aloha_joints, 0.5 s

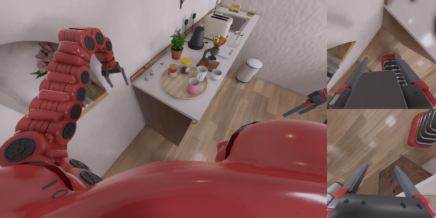R joints 109 35 -24 3 12 -37 -57, 296 -714 178, 0 0 -100, 0 100 0, 80. L joints 50 35 -32 5 14 -38 19, 655 168 178, 0 0 -100, 0 -100 0, 80. Torso joints 725. Camera 151 -14 666, 51 -9 -86, -17 -98 0
[0.876, 0.609, -0.559, 0.084, 0.253, -0.668, 0.337, 1.00, 1.899, 0.611, -0.422, 0.055, 0.213, -0.654, -0.991, 1.00, 0.725]

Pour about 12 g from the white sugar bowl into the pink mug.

[0.875, 0.609, -0.558, 0.083, 0.252, -0.668, 0.336, 1.00, 1.891, 0.608, -0.439, 0.049, 0.196, -0.627, -1.076, 0.50, 0.725]
